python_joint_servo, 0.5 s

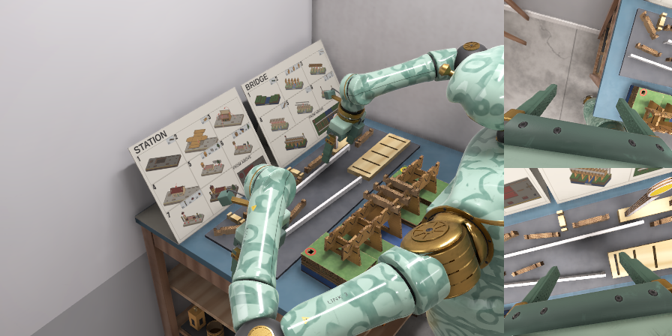R joints 103 42 -103 93 105 -83 78, 585 -231 120, 23 0 -97, -1 -100 0, 110. L joints 73 67 -50 130 125 -126 101, 426 300 204, 21 0 -98, -1 -100 0, 110. Torso joints 272. Base. Camera -145 908 1037, 55 -59 -59, -75 -66 -5
right.servo_j([1.803, 0.740, -1.800, 1.626, 1.828, -1.453, 1.355])
right.gripper.move(0.110)
left.servo_j([1.267, 1.175, -0.875, 2.270, 2.183, -2.199, 1.759])
left.gripper.move(0.110)
torso.move(0.272)
base.move(0.000, 0.000, 0.000)

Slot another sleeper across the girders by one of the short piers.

right.servo_j([1.647, 0.581, -1.759, 1.193, 1.689, -1.225, 1.038])
left.servo_j([1.267, 1.176, -0.874, 2.270, 2.184, -2.199, 1.759])
